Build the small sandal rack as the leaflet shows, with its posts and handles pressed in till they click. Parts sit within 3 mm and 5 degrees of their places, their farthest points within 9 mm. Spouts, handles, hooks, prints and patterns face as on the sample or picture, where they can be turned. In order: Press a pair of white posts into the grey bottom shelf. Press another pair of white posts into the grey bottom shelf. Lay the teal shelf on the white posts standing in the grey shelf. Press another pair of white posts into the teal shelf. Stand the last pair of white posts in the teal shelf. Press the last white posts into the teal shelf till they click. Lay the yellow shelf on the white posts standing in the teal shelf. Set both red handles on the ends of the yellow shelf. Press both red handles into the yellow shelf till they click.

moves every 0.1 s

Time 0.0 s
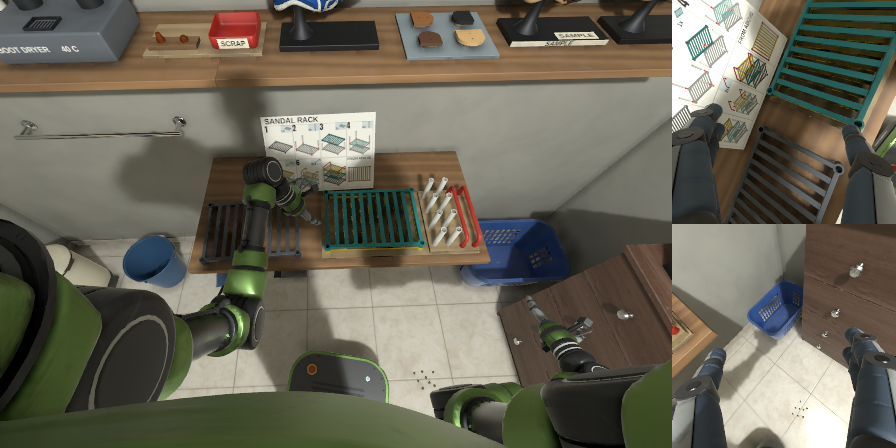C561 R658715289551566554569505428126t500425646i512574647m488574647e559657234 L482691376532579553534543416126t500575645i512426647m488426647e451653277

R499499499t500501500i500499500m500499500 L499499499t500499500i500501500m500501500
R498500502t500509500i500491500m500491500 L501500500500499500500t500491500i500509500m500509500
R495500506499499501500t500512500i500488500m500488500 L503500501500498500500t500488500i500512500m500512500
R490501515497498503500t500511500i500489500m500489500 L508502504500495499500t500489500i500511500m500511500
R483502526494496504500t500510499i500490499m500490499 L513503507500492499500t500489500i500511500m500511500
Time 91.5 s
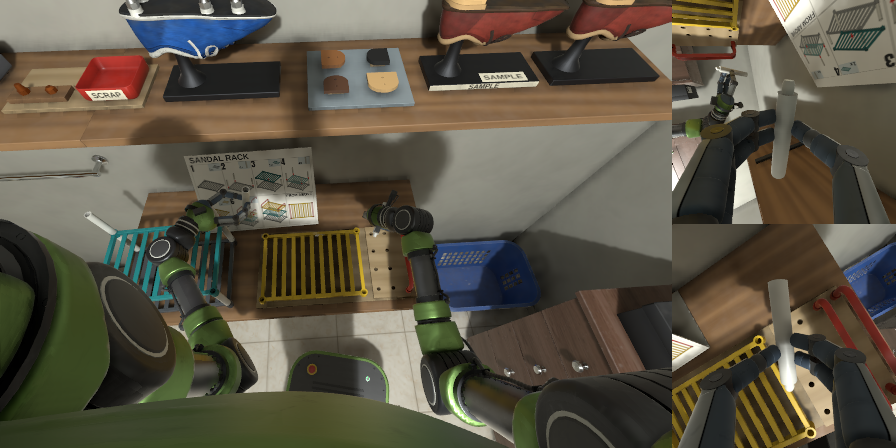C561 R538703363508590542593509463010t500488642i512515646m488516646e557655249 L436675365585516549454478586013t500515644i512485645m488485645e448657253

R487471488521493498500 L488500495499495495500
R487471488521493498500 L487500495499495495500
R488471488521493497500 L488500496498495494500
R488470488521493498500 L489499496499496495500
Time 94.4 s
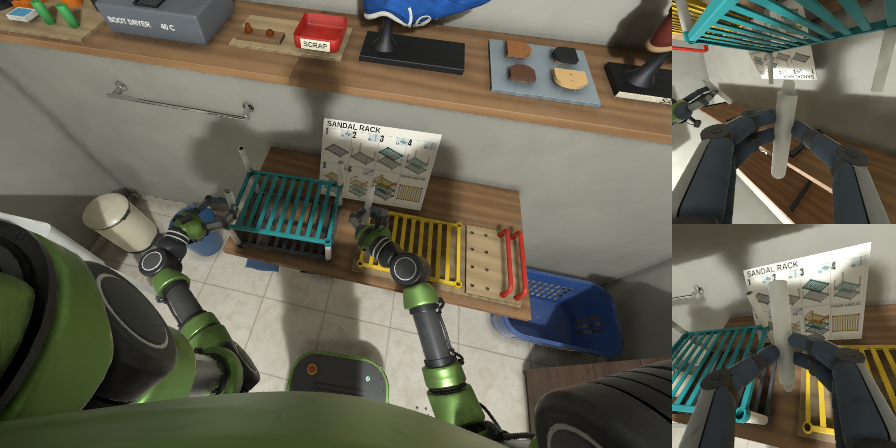C561 R526674355498543590599514495010t500487643i512513645m488515646e565655220 L428675363581507559442488581013t500515644i512485645m488485645e453657255

B486519518
B494509509
hold
hold
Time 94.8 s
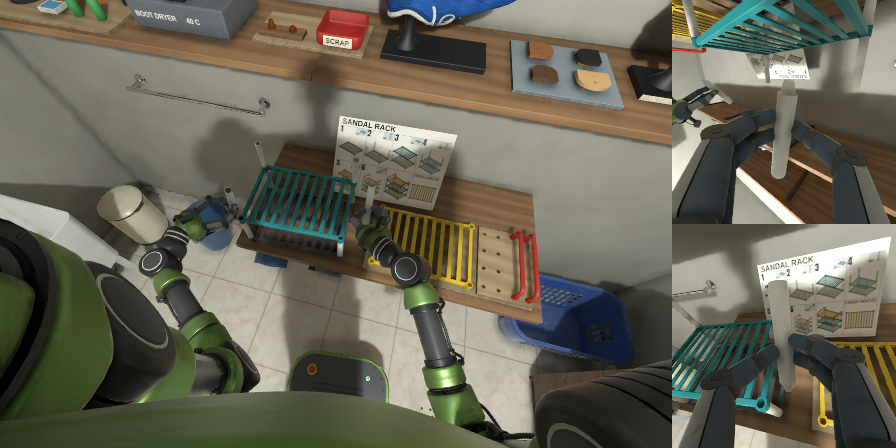C561 R526674355498543590599514495010t500487643i512513645m488515646e562655219 L428675363581507558442488581013t500515644i512485645m488485645e450657253

hold
hold
hold
hold
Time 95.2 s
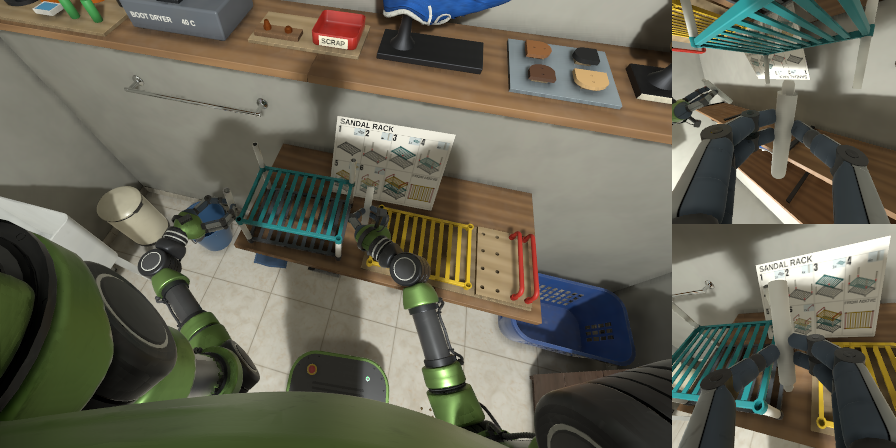C561 R525675355498543590599514495010t500487643i512513645m488515646e561655219 L427675362581507559442488581013t500515644i512485645m488485645e449657252

R499499498
hold
Rt500534479i500468481m500463476
hold
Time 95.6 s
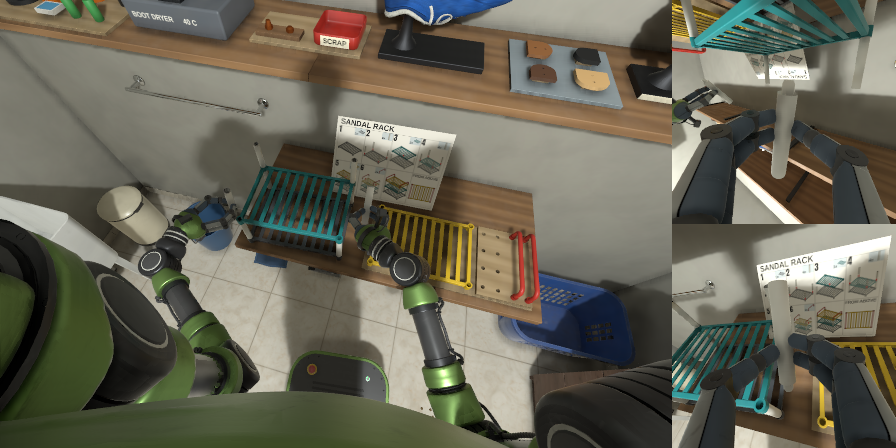C561 R525675355498543590599514495010t500487643i512513645m488515646e561655219 L427675363581507559442488581013t500515644i512485645m488485645e449657252

hold
hold
R499500497502500500500 L499500499
R498502497503499500500 L499501500500499499500
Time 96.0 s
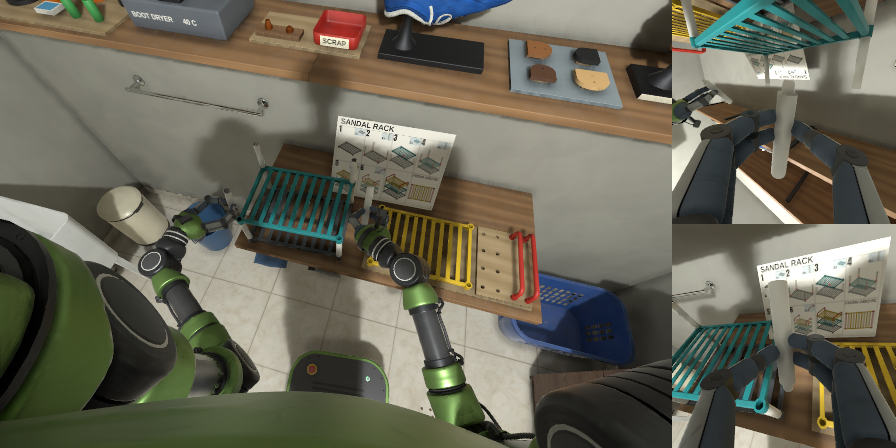C561 R525675355498543590599514495010t500487643i512513645m488515646e561655219 L427675363581507559442488581013t500515644i512485645m488485645e449657253

R496506496507498500500 L497504501
R494508494510496499500 L496506502500498498500
R492512491514495499500 L493509503499498497500
R490514489517494499500 L491511505499497496500
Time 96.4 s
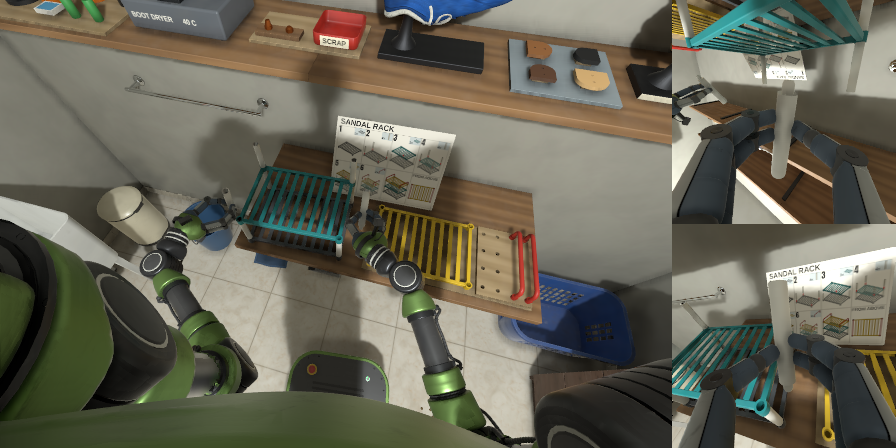C561 R522678353494532595599514502010t500487643i512513645m488515646e562655217 L425678364580505560440491580013t500515644i512485645m488485645e448657253

R489516488519494499500 L489514506499496496500
R489517489520494498500 L487516507499495495500
R489517489521494498500 L486518508499495495500
R489517490521493498500 L486518508498495495500
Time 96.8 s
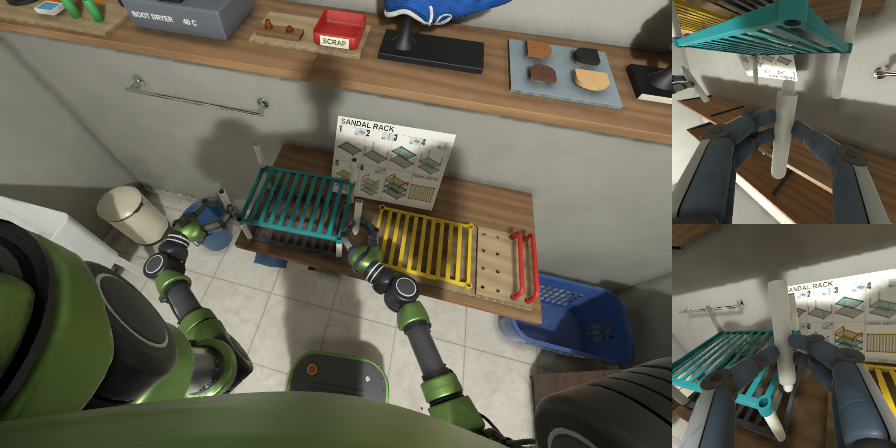C561 R518683350487510599599510512010t500487643i512513645m488515646e562655216 L421683367577502564436495577013t500515644i512485645m488485645e445656257

R489516490521493499500 L487517508499495495500
R489515490521494499500t500534480m500463475 L489515507499496496500
R491513490519495499500 L491512505499496497500
R492510492516496499500 L493509504499497497500
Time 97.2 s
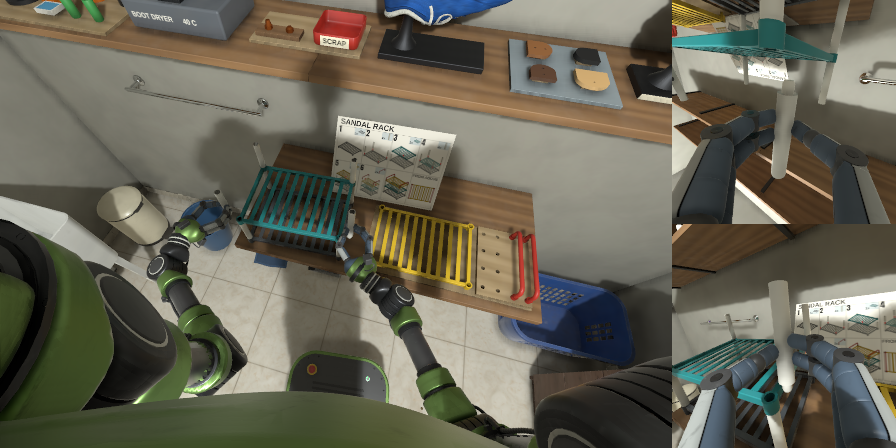C561 R514688347480488597598505520010t500486644i512512645m488514645e561656221 L417688370574499568432499574013t500515644i512485645m488485645e442656260

R495507493511497499500 L496507502
R497504495507498499500t500536478i500470482 L497504501
hold
R499501498502499500500
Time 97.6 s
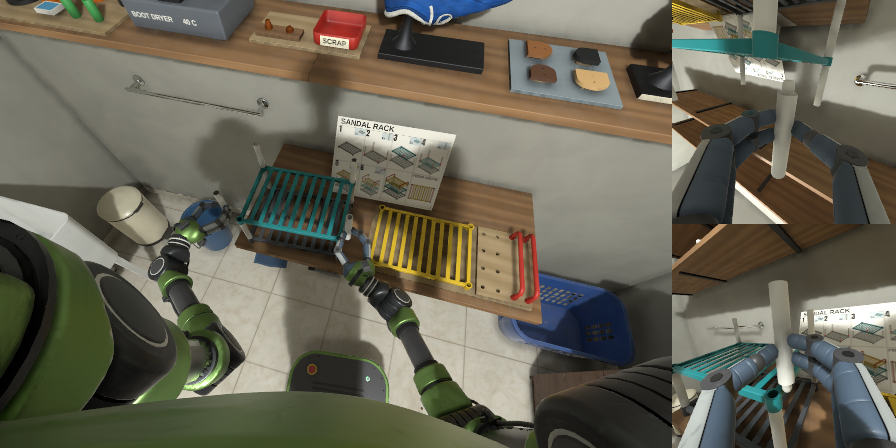C561 R513690346478480595597502523010t500486644i512512645m488514645e560656225 L415690370573498569431501573013t500515644i512485645m488485645e441656261

R500500499
hold
hold
hold
R497501500501500499500 L505500498
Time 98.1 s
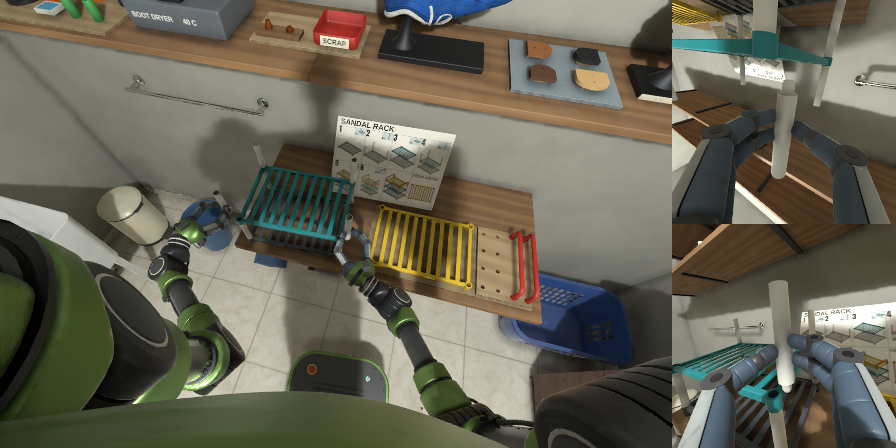C561 R513690346477480595597502523010t500486644i512512645m488514645e560656225 L415690370573498569431501573013t500515644i512485645m488485645e441656261

R492502502502500499500 L509501497
R486505504503500499500 L516504496500499499500
R483507506504500499500 L520506495
R486508505 L518508495
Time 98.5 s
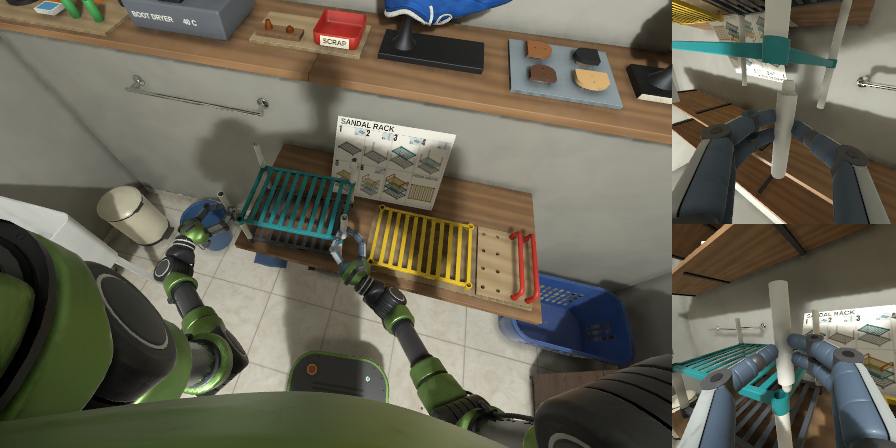C561 R509691347477477595597500523010t500486644i512512645m488514645e559656230 L420691370572498569431501572013t500515644i512485645m488485645e443656259

R491509503502500499500 L512509496
R496509501 L506509498
R498510499 L502510498
R500510499 L501510499
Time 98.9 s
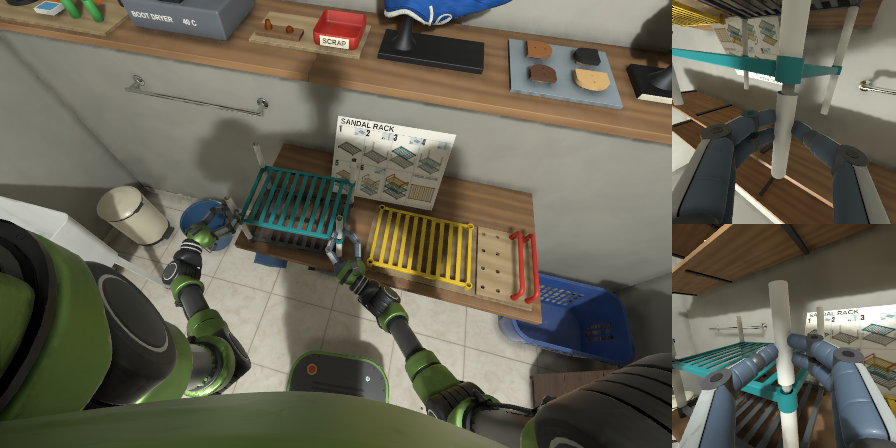C561 R506694348477475594597499523010t500486644i512512645m488514645e558657234 L422695369572498569431501572013t500515644i512485645m488485645e444656258

R500510499 L500510499
R501507499
hold
L501502499
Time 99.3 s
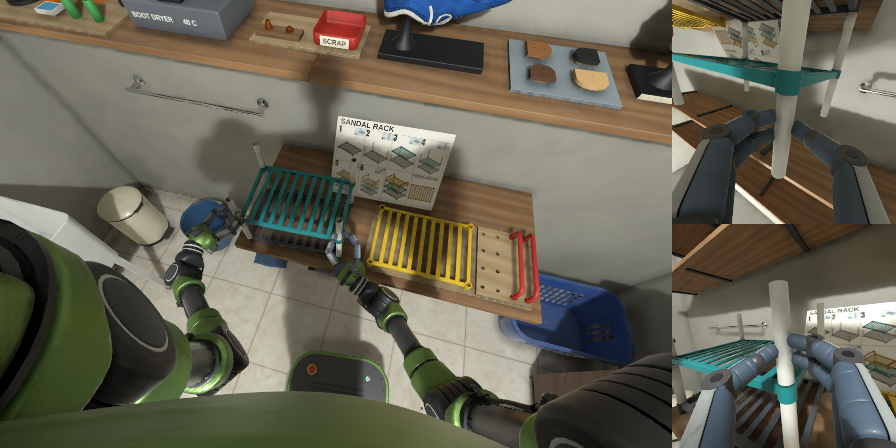C561 R506697348477475594597499523010t500486644i512512645m488514645e557657236 L422697369572497569431501572013t500515644i512485645m488485645e443656260

hold
hold
R500500500 L500500500500500500500
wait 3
Rt500523489i500481491m500476488 Lt500477489i500522490m500523489
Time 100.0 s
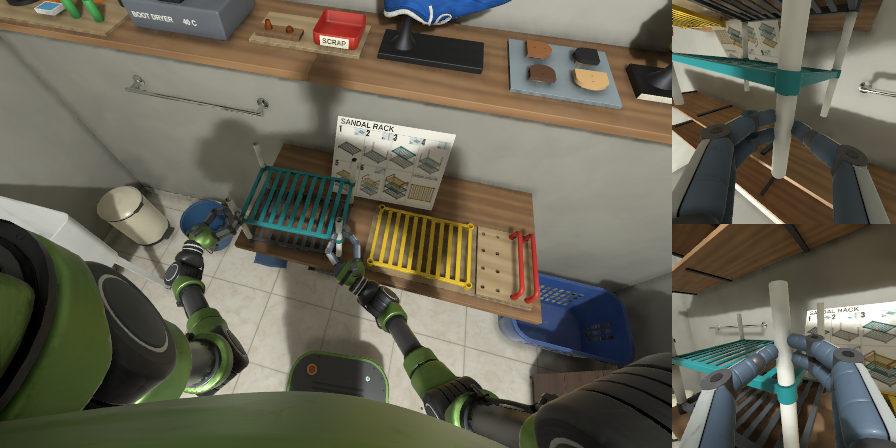C561 R506697349477475594597499523010t500486644i512512645m488514645e557657236 L422697369572497569431501572013t500515644i512485645m488485645e442656260

R501501499t500504499i500496499m500496499 L500501499t500496499i500504499m500504499
Rt500499500i500501500m500501500 L501502499t500501500i500499500m500499500
Rt500498500i500503500m500502500 Lt500502500i500498500m500498500
R500501500t500497500i500504500m500503500 L501501499499500501500t500503500i500497500m500497500
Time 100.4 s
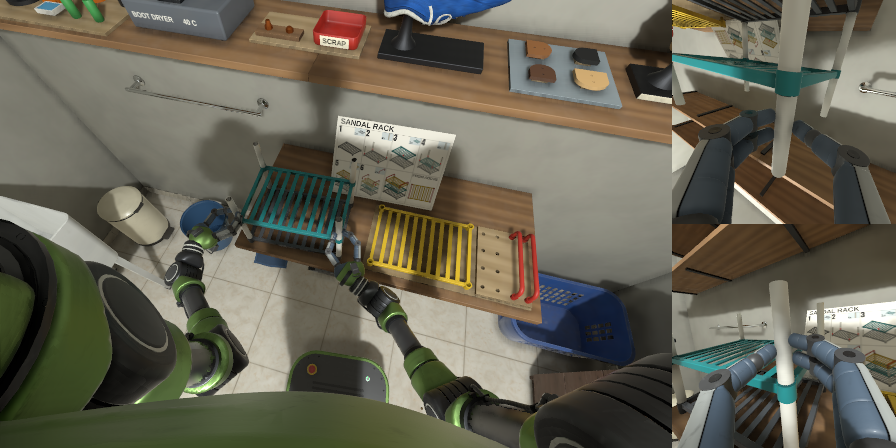C561 R506697348477475594597499523015t500483645i512514645m488516645e557657236 L422697369572497569431501572017t500517645i512483646m488483646e443656260

Rt500494500i500508500m500506500 Lt500506500i500494500m500494500
Rt500484500i500517501m500517500 Lt500518500i500484500m500483500
Rt500483501i500518502m500517501 Lt500517501i500484501m500484501
R501499498i500514501
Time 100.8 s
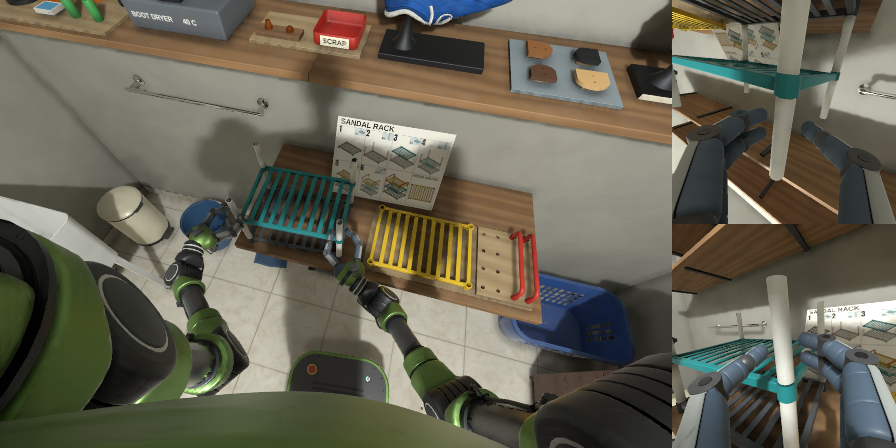C561 R506697348477476594597499523040t500471645i512527646m488529646e557657236 L423697369572498569431501572043t500531645i512471646m488470646e443656259

hold
Rt500497500i500504500
hold
Rm500501500
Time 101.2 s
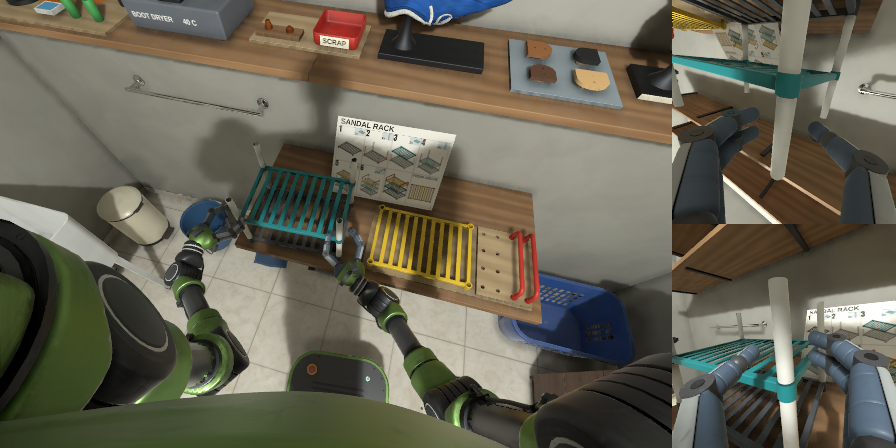C561 R506697348477476594597499523054t500464645i512535646m488535646e557657236 L423697369572498569431501572054t500536646i512465647m488465647e443656259

hold
hold
R501498498 L500498498
R502498494 L498497496
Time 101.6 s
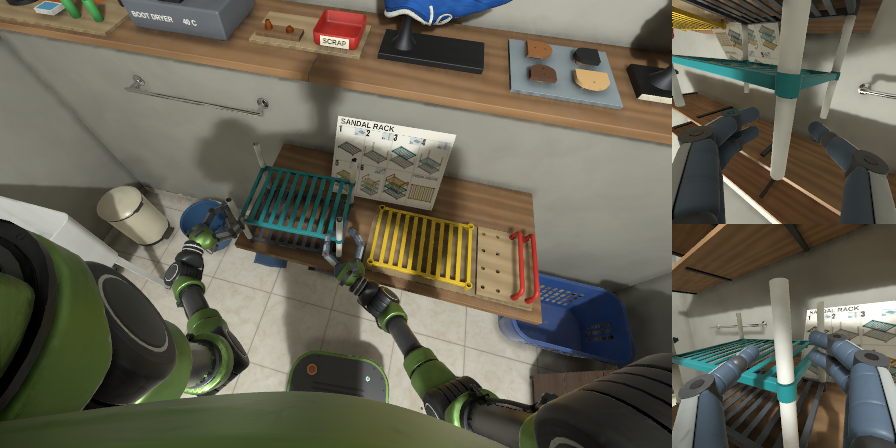C561 R506697348477476594597499523055t500464645i512535647m488535646e557657236 L422697369572498569431501572054t500536646i512465647m488465647e443656259

R504499486 L493497492
R506501476 L487496485
R509501466499500500500 L479494478
R509500464495500499500 L477493474501502502500
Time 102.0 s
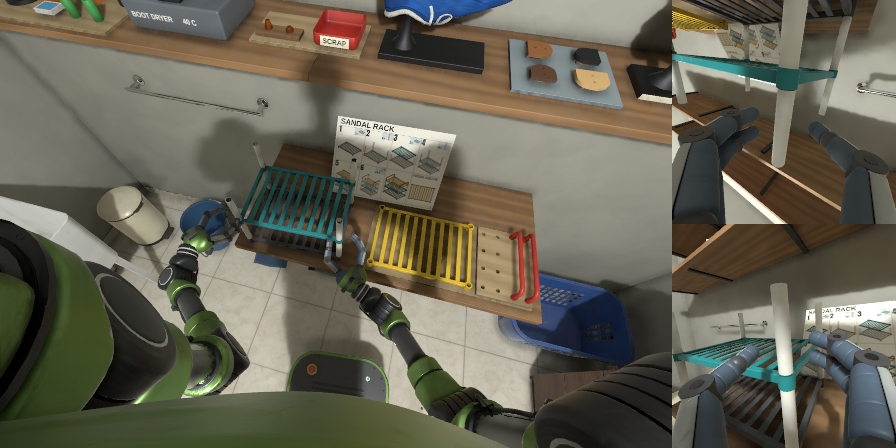C561 R508697342477476594597499523055t500464645i512535647m488535646e560656229 L418696365572499569431501572054t500536646i512465647m488465647e443656258

R507498473489499497500 L481492475502505506500
R503496485484499495500 L488493480503509511500
R502495495480499494500 L495494486503512514500
R501495499478500494500 L499496490503514516500
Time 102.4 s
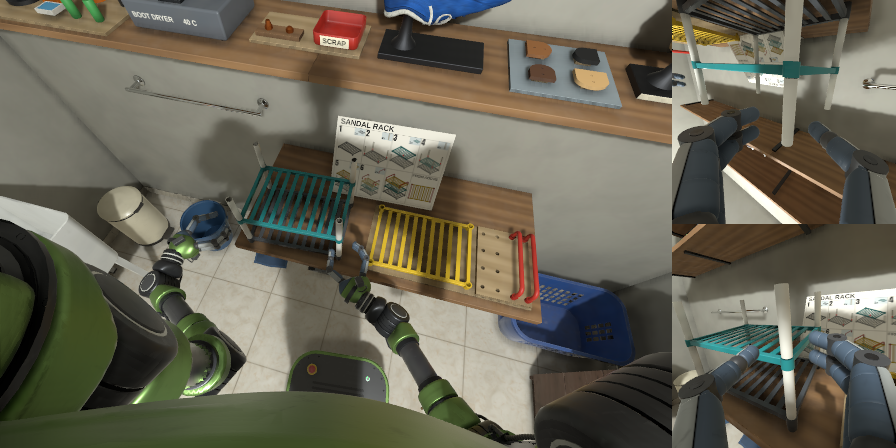C561 R509697336475493597597498525055t500464645i512535647m488535646e564655218 L413694358577504563437493577054t500536646i512465647m488465647e441656260

R502494500478500494500 L502496491503514517500
R502493500478500494500 L503496491504514518500
R502493500478500494500 L504495491504514518500
R502494500477500493500 L503494491504515518500
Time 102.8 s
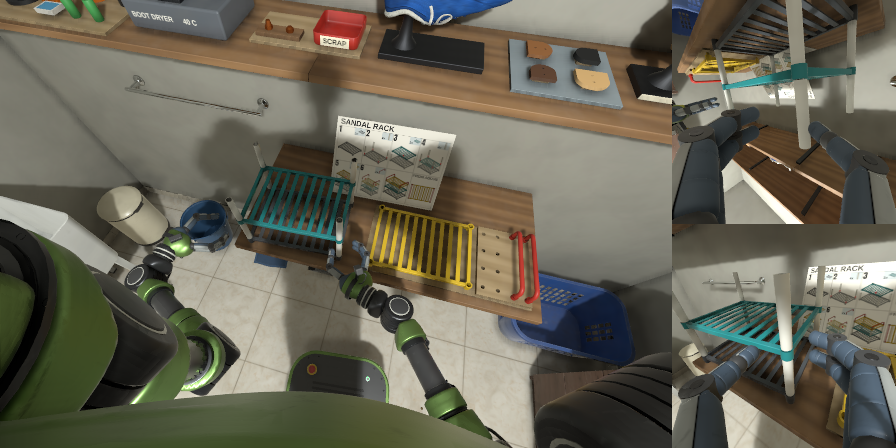C561 R509696336475519595597498526055t500464645i512535647m488535646e566653211 L414693355584518550454478586054t500536646i512465647m488465647e438655261

R502494501477500493500 L503494491504515518500
R502495501477501493500 L503495491504515517500
R502495501477501493500 L504496491504514517500
R501495501477501493500 L504495491504514517500
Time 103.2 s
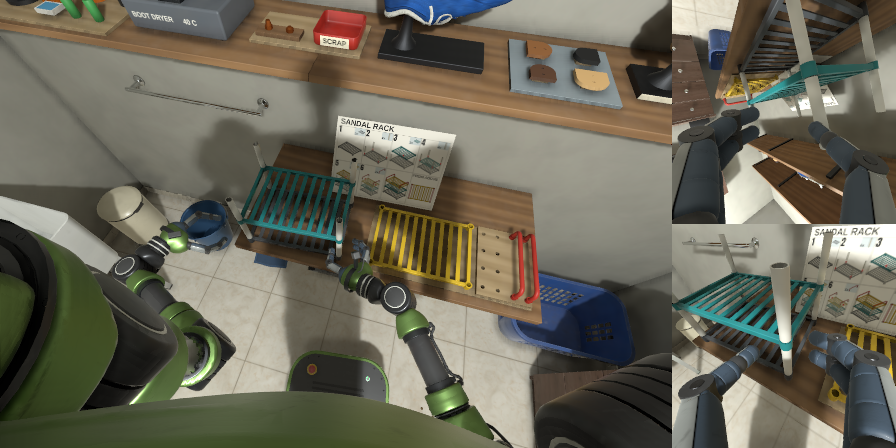C561 R509694336477545586596498527055t500464645i512535647m488535646e565654212 L415692352587534537475466591054t500536646i512465647m488465647e436655263

R502495501476500494500 L504495491503514518500
R502496501476500494500 L505495492503514518500
R502495501476500493500 L505495493504515518500
R501495501477500493500 L506495494504515517500
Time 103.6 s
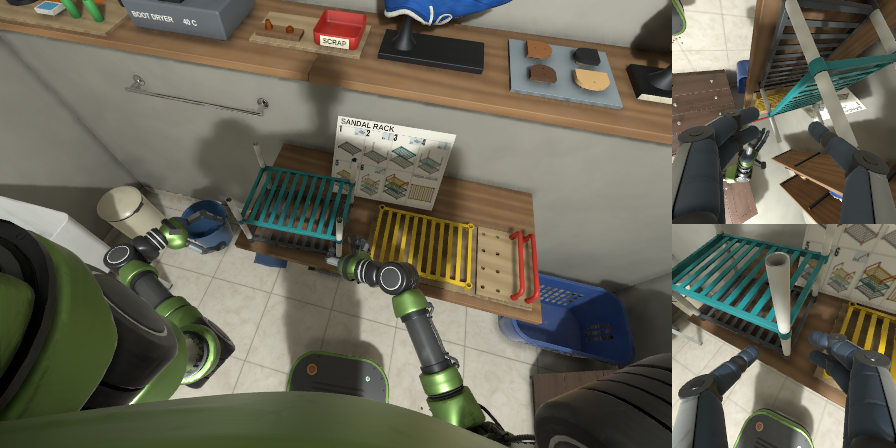C561 R509694337481568571596498527055t500464645i512535647m488535646e563655219 L416691349583550525497459591054t500536646i512465647m488465647e435655264

R501495501477500493500 L506496496504514517500
R501495502477500493500 L506496497504514517500
R501495502477500493500 L507496498504514517500
R500495502477500494500 L507496500504514518500
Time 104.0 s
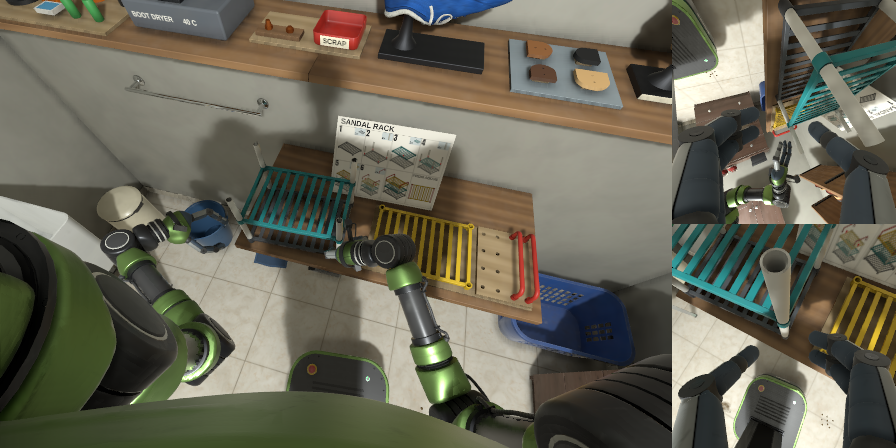C561 R510693337487586550596498528055t500464645i512535647m488535646e559657232 L418691348574565515521457588054t500536646i512465647m488465647e435655265

R500495501477500494500 L508497502503514518500
R500495501477500494500 L509497503503514518500
R501495502477499493500 L509497504503515517500
R500496505478499494500t500505500i500495500m500495500 L510497505504515517500
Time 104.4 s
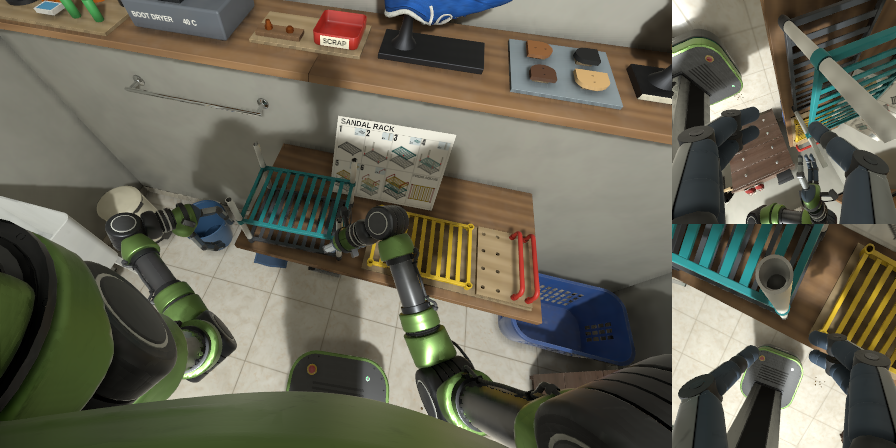C561 R510691337493597525596499528055t500464645i512535647m488535646e554656247 L420690349561579506544460581054t500536646i512465647m488465647e436654267

R497499513479499494500 L510498506504514517500
R494503522483500495500t500505500i500495500 L510498506504514517500
R491507532t500505500i500495500m500495500 L510498506504514517500
R490509534t500505500i500495500m500495500 L510498507504514517500
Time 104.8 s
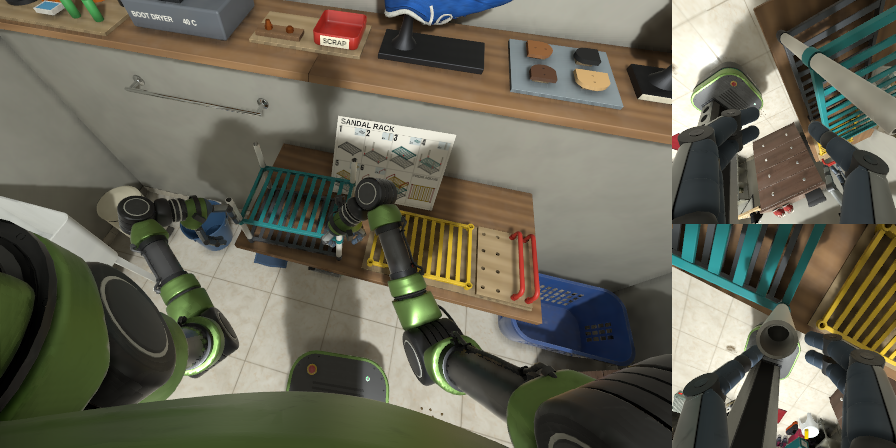C561 R508693343499600504596500529045t500469645i512530647m488530646e549651264 L423690351544590501564468570054t500536646i512465647m488465647e437654268

R491508529499500500500t500509498i500493499m500493499 L510498506504514518500
R494505519t500501500i500498500m500499500 L511498506504514518500
Rt500510497i500492498m500492498 L511498505504514518500
Rt500498501i500501501m500501501 L511498505504514517500
